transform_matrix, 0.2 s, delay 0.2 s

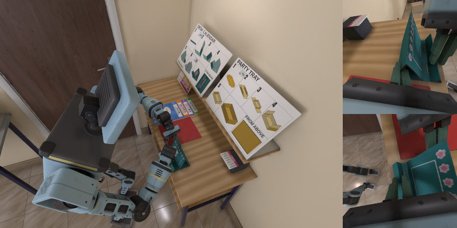R 399 137 36, -7 43 -90, 89 44 14, 12. L 467 210 48, 54 -60 -59, -84 -41 -35, 2. Base. Camera 473 -458 1106, -6 66 -75, 100 9 0
right matrix: -0.459 0.886 -0.072 0.399 0.789 0.443 0.426 0.137 0.409 0.139 -0.902 0.036; gripper: 0.012
left matrix: 0.034 -0.841 0.540 0.467 -0.687 -0.412 -0.598 0.210 0.726 -0.351 -0.592 0.048; gripper: 0.002
base: 0.000 0.000 0.000

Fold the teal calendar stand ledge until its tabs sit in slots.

right matrix: -0.454 0.889 -0.068 0.400 0.796 0.438 0.418 0.136 0.401 0.136 -0.906 0.045; gripper: 0.033
left matrix: 0.033 -0.844 0.535 0.467 -0.685 -0.409 -0.603 0.210 0.728 -0.347 -0.592 0.048; gripper: 0.000
